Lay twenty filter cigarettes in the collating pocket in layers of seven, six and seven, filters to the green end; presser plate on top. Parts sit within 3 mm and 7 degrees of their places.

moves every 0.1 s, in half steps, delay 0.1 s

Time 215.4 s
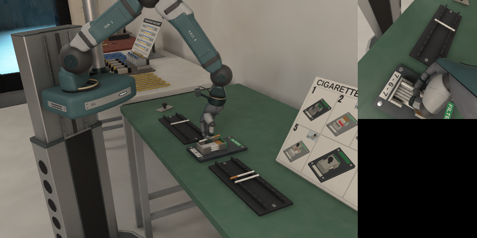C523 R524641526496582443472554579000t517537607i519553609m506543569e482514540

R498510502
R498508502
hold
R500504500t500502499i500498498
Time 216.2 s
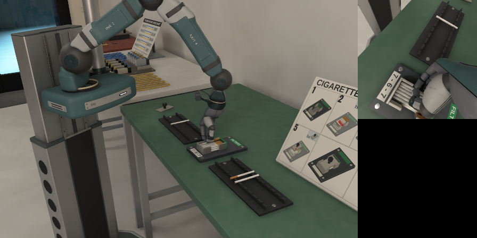C523 R523644527496582443472554579000t517537607i519553609m506543569e484516540

Rt500496500i499507500m500500502
Rt500499500m500499503
Ri500503499m500499503
Rm500500502
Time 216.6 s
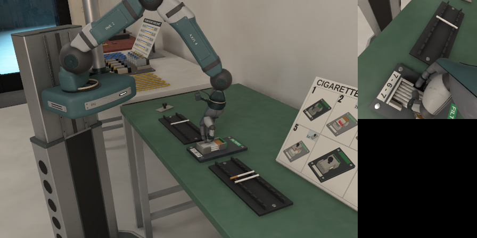C523 R523644527496582443472554579004t517532607i518560609m506543571e484516540

Rm500501502
hold
Rm500501502
Rm500500501
hold
R500494500
R500488500
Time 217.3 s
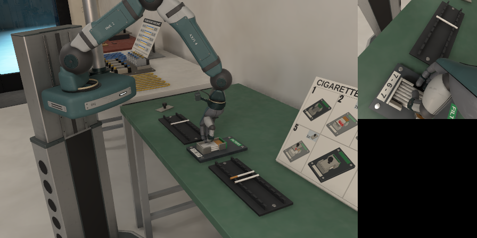C523 R523644527496582443472554579004t517533607i518561608m506543574e484516540

R498482500
R500476498
R505468485
R511462468502500502500
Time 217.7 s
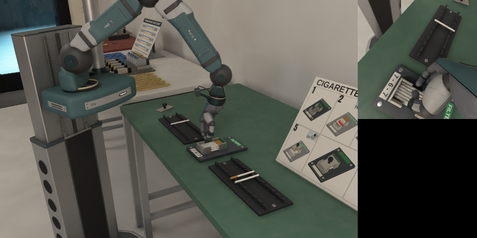C523 R523639526496582443472554579004t517533607i518561608m506543574e482513540

R522462441503502504500
R534470415505502503500
R541480397507500505500
R543486389507498505500
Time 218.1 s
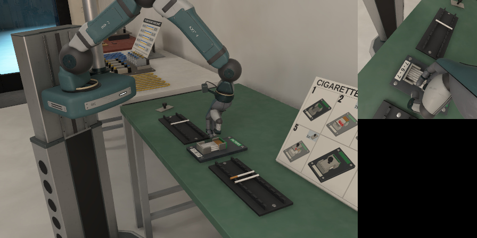C523 R529632511494583445471551581004t517533607i518561608m506543574e481513533

R545496386509496505500
R545506388509496503500
R543516397506494501500
R537524410506494501500
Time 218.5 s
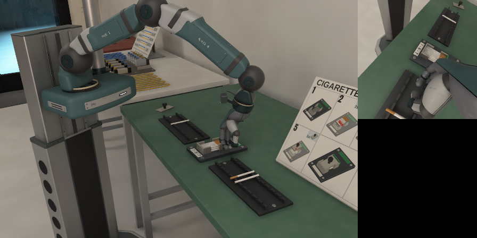C523 R538632485493587451467545583004t517533607i518561608m506543574e485526519

R527532436504496501500
R518538464502498500500
R510530486
R506518499500498498500
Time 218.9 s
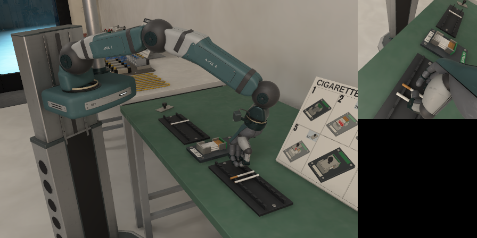C523 R543639472493588454465541584004t517533607i518561608m506543574e488544510

R503510504
hold
R500502502
hold
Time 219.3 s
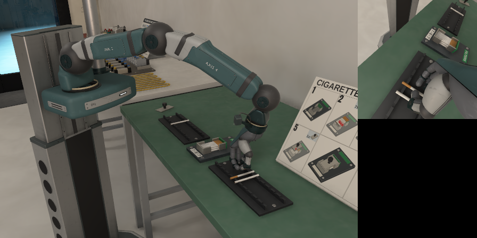C523 R544641473494588453464542584004t517533607i518561608m506543574e488546510

hold
hold
R500510500
R500522500
R500524500
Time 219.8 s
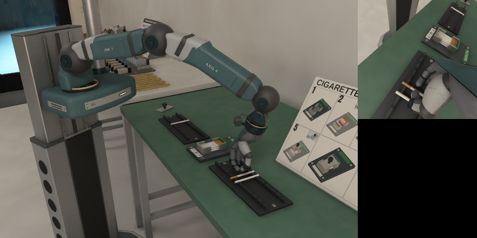C523 R543643473494588453464542584004t517533607i518561608m506543574e488546510

R500518500
R498512500
R500506500
hold
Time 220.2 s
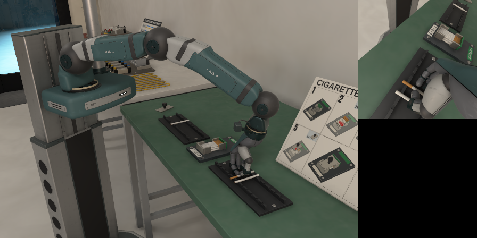C523 R543646473494588453464542584004t517533607i518561608m506543574e489549510

hold
Rt500505500i500495500
hold
Ri500495500
Ri501495500
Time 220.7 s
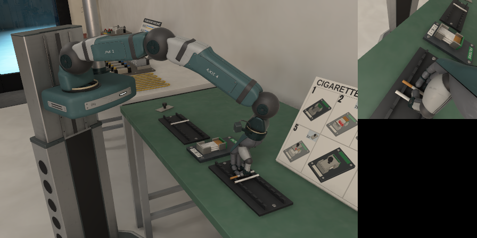C523 R544646473494588453464542584000t517536607i518558608m506543574e489550510

Ri501495500
Rt500501500i501495500
Rt500503499i500500499
R500494498t500500499i500498498
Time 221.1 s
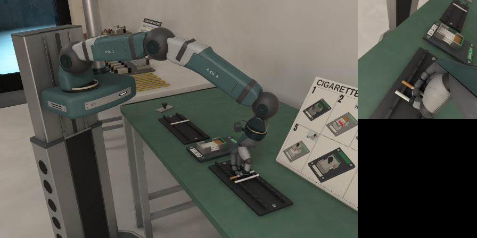C523 R544646473494588453464542584000t517538607i519554609m506543574e489550510

R500488498t500501498i500497497m500500498
R498482500i500496498m500500497
R498478500m500500497
R500478500m500500497
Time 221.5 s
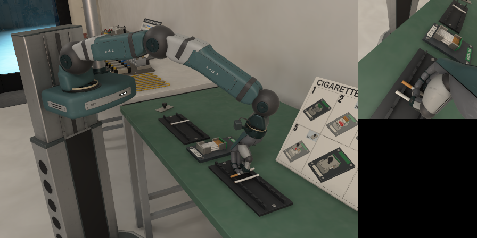C523 R543644473494588453464542584000t517537606i519554608m506543572e489548510

R500480500
R500486500
R500492500
hold
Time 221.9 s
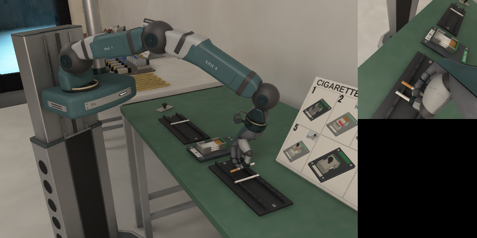C523 R543640473494588453464542584000t517537606i519553608m506543569e488545510

hold
hold
R498498502498506500500
R499496506496512501500
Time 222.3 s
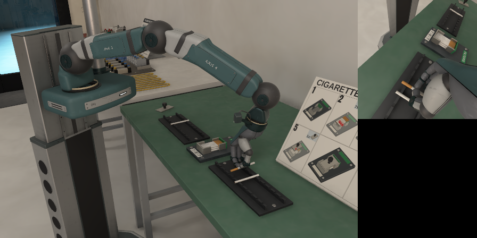C523 R543639473494588453465542584000t517537606i519553608m506543569e488545510

R498494513492520499500
R497494519490528500500
R496496523486540499500
R495498529483552497500
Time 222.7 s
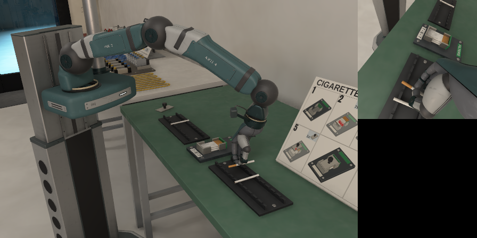C523 R543638476485585450480547586000t517537606i519553608m506543569e488542512

R494496536481564497500
R493496538479574496500
R491498540479582494500
R489496541480588491500
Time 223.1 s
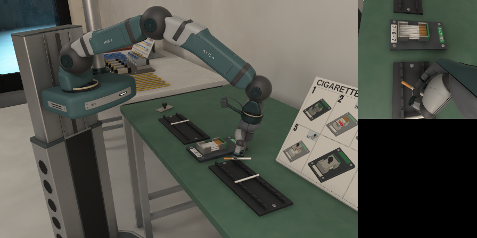C523 R541637484461578451525560576000t517537606i519553608m506543569e487535515

R489496541482592491500
R489496541486592490500
R489496541488594488500
R487496539490594488500
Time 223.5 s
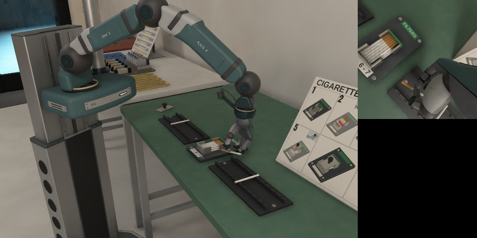C523 R538637495441577477569564534000t517537606i519553608m506543569e485526519

R485496539494594487500
R483498540495594485500
R483498540499592484500
R481498542501592484500
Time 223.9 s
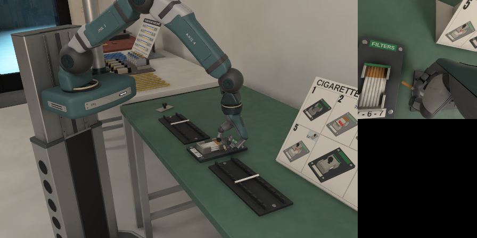C523 R534636505447583516580555476000t517537606i519553608m506543569e480516522

R481498540503588483500
R480500538505582485500
R482502534507572484500
R485502531508560486500
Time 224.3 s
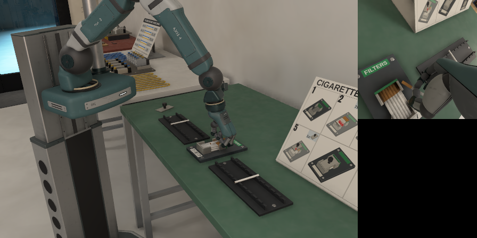C523 R531636514477587544556549433000t517537606i519553608m506543569e474508526

R488502524506546491500
R491504518507536493500
R494504513505524493500
R495506509503514495500
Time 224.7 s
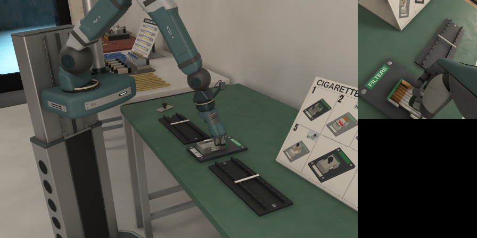C523 R530637520500585552535549420000t517537606i519553608m506543569e472504528

R497508505
R500510500
R502508500500500500500
R500506500
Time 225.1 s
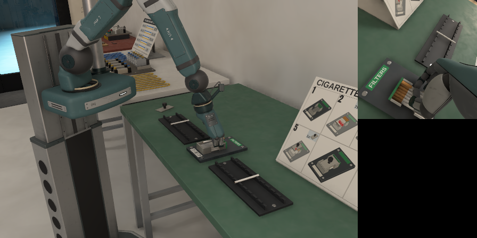C523 R530639520503585553532549419000t517537606i519553608m506543569e472505529

hold
hold
hold
R500508500
R500514500
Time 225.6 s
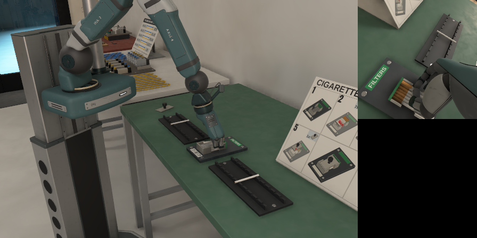C523 R530639521504585553532549419000t517537606i519553608m506543569e473505529

R500516498
R499516496
R500512498
R500510498
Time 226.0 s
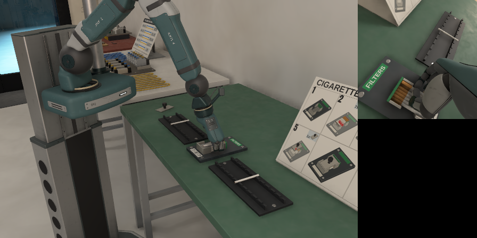C523 R530643520503585553532549419000t517537606i519553608m506543569e475507528

hold
R500502500i500499499m500500499
R500502500t500501500i500499500
Rt500499500i500501500m500500501
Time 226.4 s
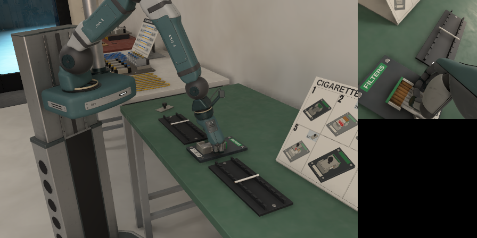C523 R530644520503585553532549419000t517537606i519553608m506543569e475508528

Rt500496501i500503500m500500501
Rt500494501i499505500
Rt500497500i499507500m500500501
Rm500500502
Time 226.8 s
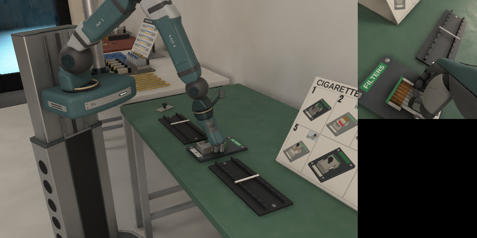C523 R530644520504585553532549419001t517534607i519556608m506543570e476509528

Rm500500502
Rm500500502
Rm500500502
Rm500500502
Rm500500502
hold
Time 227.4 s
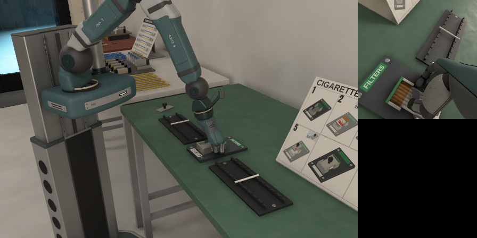C523 R530644520504585553532549419004t517533606i518561608m506543574e476509528

R500498500
R500494500
R500488500
R500480500
R500476500
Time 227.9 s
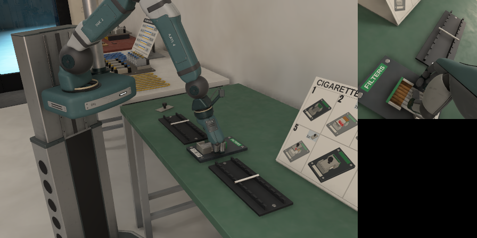C523 R530643520504585553532549419004t517533606i518561608m506543574e475508528

R500476500
R500476500
R500470500
R500464500
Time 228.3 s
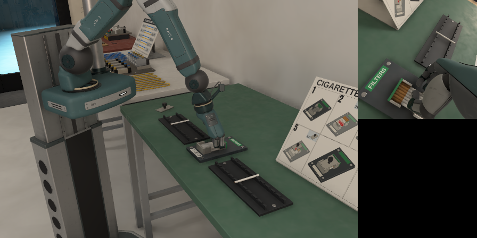C523 R530638520504585553532549419004t517533606i518561608m506543574e472504529

R498464500
R500464500
R500468500
R500476500
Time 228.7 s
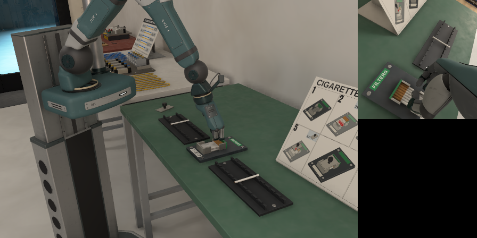C523 R530630520504585552532549419004t517533606i518561608m506543574e467499530

R500486500
hold
hold
hold
Rt501497504i500503504m500500504
